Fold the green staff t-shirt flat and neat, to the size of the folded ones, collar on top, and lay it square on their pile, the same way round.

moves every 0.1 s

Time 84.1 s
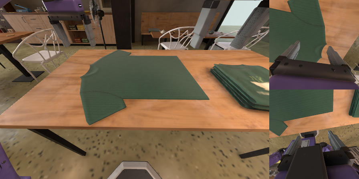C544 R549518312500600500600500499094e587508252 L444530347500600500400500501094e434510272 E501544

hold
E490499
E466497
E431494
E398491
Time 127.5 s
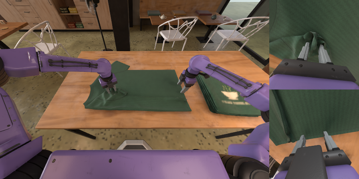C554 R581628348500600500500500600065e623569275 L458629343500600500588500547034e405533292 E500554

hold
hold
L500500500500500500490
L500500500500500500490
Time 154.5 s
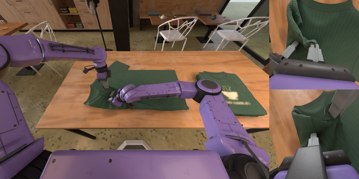C554 R457630324435572522531499595000e577582309 L451621344500598480490520597002e414526292 E500554

L500499499501479504500e506494497
L500498499501479504500
L501498499500478504500
L501498499500478504500
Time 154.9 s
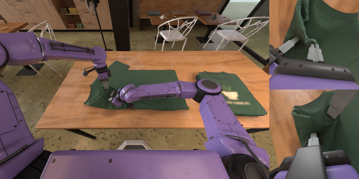C554 R457630324435572522531499595000e577582309 L451620343500598480465519592002e417524291 E500554

L501499499500478504500
L501499499501479504500
L502499499501479504500
L502499499501479504500
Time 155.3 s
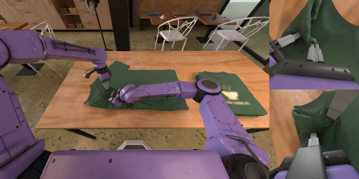C554 R457630324435572522531499595000e577582309 L451620342500598480443517580002e420521290 E500554

L502498499500478504500
L501498499500479504500
L501499500501485503500
hold
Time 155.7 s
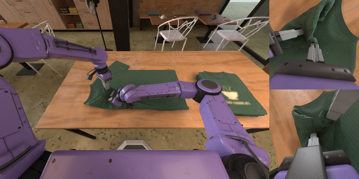C554 R457630324435572522531499595000e577582309 L452620341500598480426514566002e424519289 E500554

hold
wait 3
L500498503
L499498504
L499497505
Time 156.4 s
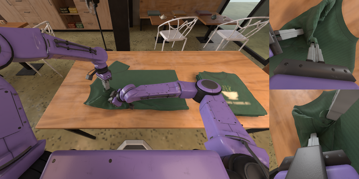C554 R457630324435572522531499595000e577582309 L452620342500598480426513566002e424519289 E500554

L499497506
L499497507
L499497507
L499497507
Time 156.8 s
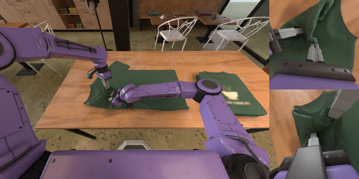C554 R457630324435572522531499595000e577582309 L452620343500598480426514566002e425520289 E500554

L499497506
L499497505
hold
hold
R500507497 L499497505
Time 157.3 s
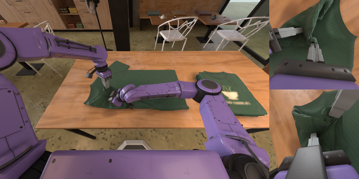C554 R457630324435572522531499595000e577582309 L452619344500598480426514566002e425520290 E500554

L499497506
R500508497 L499496507
L499497505
R500507499 L499498504
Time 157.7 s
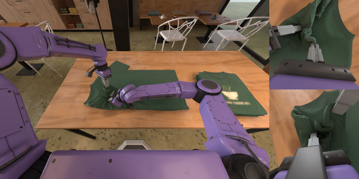C554 R457630324434572522531499595000e577582309 L451618345500598481426513566002e425520290 E500554

L499498505
L499498506
L498498506
L498498506
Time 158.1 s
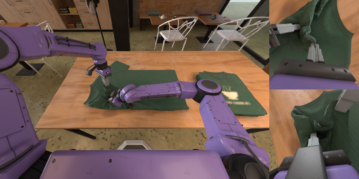C554 R457630324434572522531499595000e577582309 L451617347500598481426513565002e425521290 E500554

L498498505
L499498505
hold
hold
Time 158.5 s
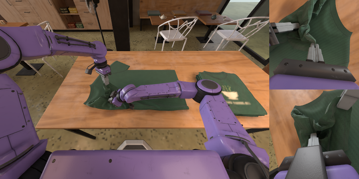C554 R457630324434572522531499595000e577582309 L451616349500598481426513566002e425521291 E500554

hold
L499500501
hold
R500504498
R501499498 L500500501
R502493498
R503487498 L500500501
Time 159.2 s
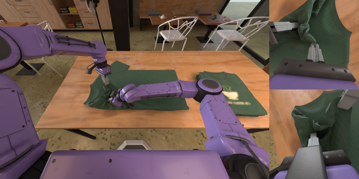C554 R458629323435573521531499595000e577581309 L451616349500598481426513565002e425521291 E500554

R505482498 L500500501
R507480498 L500500501
R509481499499500499500e510491498 L501500502
R511482499499499498500e510490498 Le498502502
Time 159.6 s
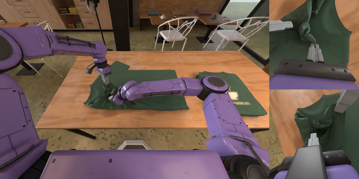C554 R460622323435573521531500595000e579577309 L451617349500598481426513565002e425522291 E500554

R516484500499498496510 L501500502
R522485500499497494507 L500500501
R530484500498496492500 L500498502
R538484499497496491500e524483491
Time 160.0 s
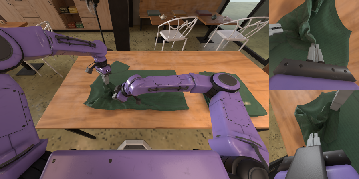C554 R469616323440578518527499596004e584571308 L451616350500598481426513565002e425522291 E500554

R545486499497495490505 L501500502e501502502
R550490500497495490500 L501500502e501502501
R553494501497495489504 L501501502
R554496502497495489500 L501498503
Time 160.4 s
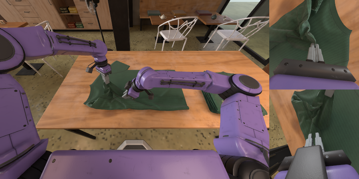C554 R486613323449585512522499598012e595567302 L451616351500598481426513565002e425522292 E500554

R556499501498495488503
R558502502498495488500 L500499502
R562503504498496488504e531496475 L500500502
R564503505498496488500e531499473 L500500502
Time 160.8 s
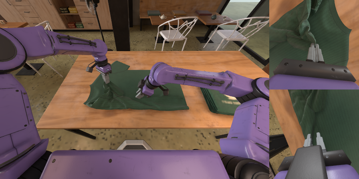C554 R506613324460591508516499599019e606564295 L451616351500598481426513565002e425523292 E500554

R566504506498496488503e529501472 L501500502
R567504506498495488500e528499470 L501499502
R566504506498495489504e525499470 L501499502
R565503506498496489500e521501472 L501499502
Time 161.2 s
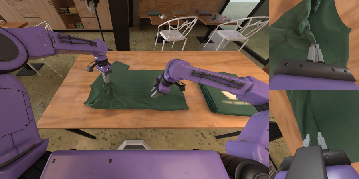C554 R529614326472596504511499599026e617564284 L451616352500598481426513565002e425523293 E500554

R563503506498496489503 L501499502
R560504506499496489500 L500500502
R556504506499496489503 L500500502
R552504505499496489500 L500500502
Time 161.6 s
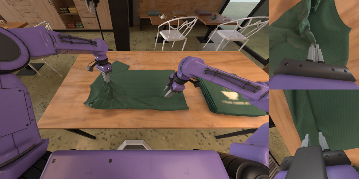C554 R549615328484599502506499600032e623564275 L452615353500598481426513565002e426523293 E500554

R548504504499497490500 L500499502
R544506503499497492500 L500499502
R539508503499498493505
R534510503499498494500 L500500501
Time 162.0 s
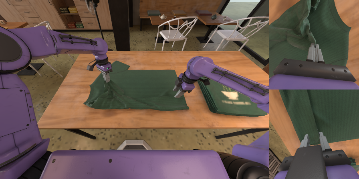C554 R564617329493600500502500600037e626565269 L452615353500598481426513565002e426524293 E500554

R530511503500498494500 L500500501
R527512502500498495500 L500500502
R524512501500499496503
R520511501500499497500
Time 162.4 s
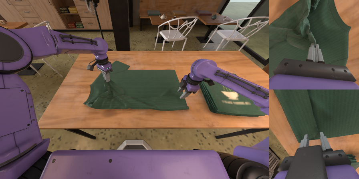C554 R573621330498600500500500600040e628566265 L452615354500598481426513566002e426524294 E500554

R515509501
R508505501500500498500
R503502500
R500500500500500499500
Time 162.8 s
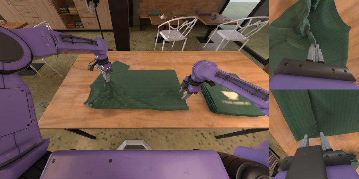C554 R577623330500600500500500600040e628567264 L452615354500598481426513566002e426524294 E500554

hold
hold
R498502500
R495505501e499503504
R493509502e499505505
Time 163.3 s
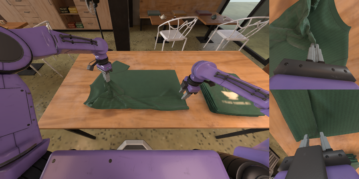C554 R576624330500600500500500600040e628567264 L452615354500598481426513565002e426524294 E500554

R492511503
R494512502
R495512501
R497512500
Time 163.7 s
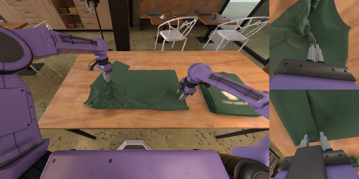C554 R574628331500600500500500600040e627569266 L452615354500598481426513565002e426524294 E500554

R498512500
R500510500
R500509500
hold
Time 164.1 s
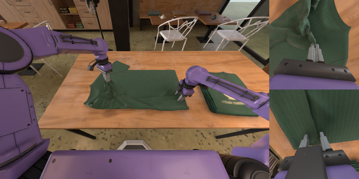C554 R573632331500600500500500600040e627570267 L452615354500598481426513565002e426524294 E500554

hold
hold
R500500499500500500497
R500500497
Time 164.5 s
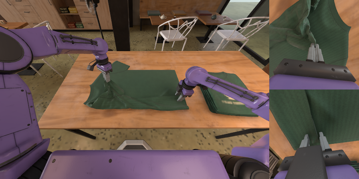C554 R573632331500600500500500600037e627570267 L452615354500598481426513565002e426524294 E500554

R500500496500500500497
R500500495
R500500496500500500497
R500500496
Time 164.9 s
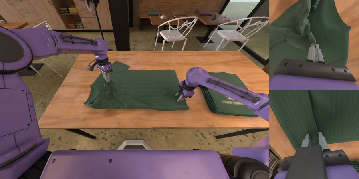C554 R573632329500600500500500600031e627570266 L452615354500598481426513565002e426524294 E500554

R500500496500500500497
R500501495
R500501495500500500497
R500500495
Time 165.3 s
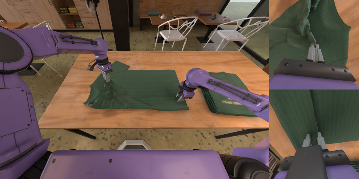C554 R573632328500600500500500600025e628570265 L452615354500598481426513565002e426524294 E500554

R500500496500500500497
R500500496
R500501497500500500497
hold
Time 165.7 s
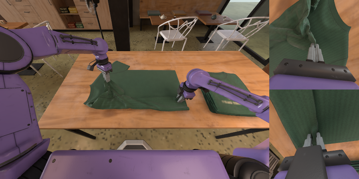C554 R573632327500600500500500600019e628570264 L452615354500598481426513565002e426524294 E500554

R500500499500500500497
R500500500
R500500500500500500497
hold
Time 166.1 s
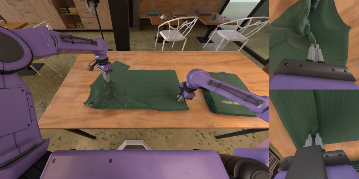C554 R573632327500600500500500600013e628570264 L452615354500598481426513565002e426524294 E500554

R500500500500500500497
hold
R500500500500500500497
R500500500500500500495
